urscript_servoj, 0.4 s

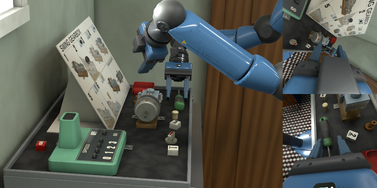R joints 14 31 52 42 -98 71, 578 -187 20, -6 71 -71, 100 9 0, 49. L joints 6 27 97 42 -96 41, 648 130 238, 40 -63 -67, 36 -57 74, 52. Torso joints 845. Base. Camera 428 1333 596, 17 -92 -35, -98 -18 2
servoj([0.2464, 0.5368, 0.9058, 0.7414, -1.7114, 1.2389]) # right
rq_move(123) # right
servoj([0.1127, 0.4670, 1.6952, 0.7343, -1.6713, 0.7197]) # left
rq_move(114) # left
set_torso([0.845])
set_base([0.000, 0.000, 0.0000])

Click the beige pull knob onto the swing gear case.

servoj([0.2469, 0.5349, 0.9090, 0.7414, -1.7127, 1.2401]) # right
servoj([0.1124, 0.4674, 1.6939, 0.7341, -1.6706, 0.7192]) # left
set_base([0.000, 0.000, 0.0004])
